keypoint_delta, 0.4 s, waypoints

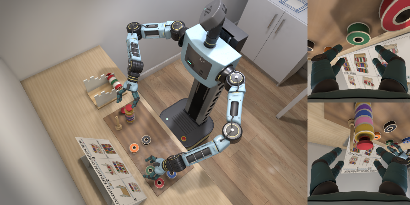R -114 1119 670, -24 72 -65, 93 0 -36, 78, tips 19 -47 131, 19 47 131, -19 47 131, -19 -47 131. L 22 1263 326, -64 77 7, -11 0 -99, 73, tips 19 45 131, 19 -45 132, -19 -43 131, -19 44 131. Base. Camera 1333, 3 86 52, 100 -4 0

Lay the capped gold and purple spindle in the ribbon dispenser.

R543602547469435466473436452t500499500i500500500m500500500r500500500 L500500500500500505499501496t500500500i500500500m500500500r500500500 B500500500
